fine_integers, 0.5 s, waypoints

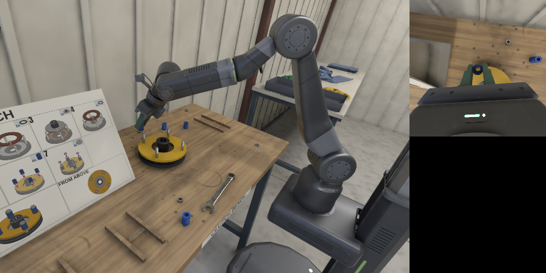R 666 286 117, 44 11 -89, 23 -97 0, 22. Base. Camera 71 816 536, 45 -75 -49, -81 -57 13
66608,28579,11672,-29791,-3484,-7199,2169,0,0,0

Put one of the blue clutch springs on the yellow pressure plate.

65436,28117,11041,-29841,-3476,-7105,32,-25,5,-2
